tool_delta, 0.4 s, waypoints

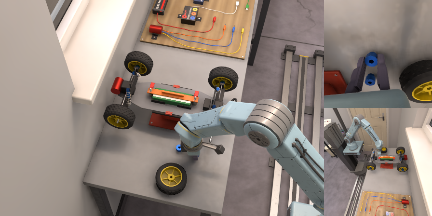R 98 1278 645, 14 99 -2, -8 0 -100, 24. Base. Camera 1301, -1 83 55, 100 2 0

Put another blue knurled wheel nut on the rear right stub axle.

R489499464517504478492 B500500500
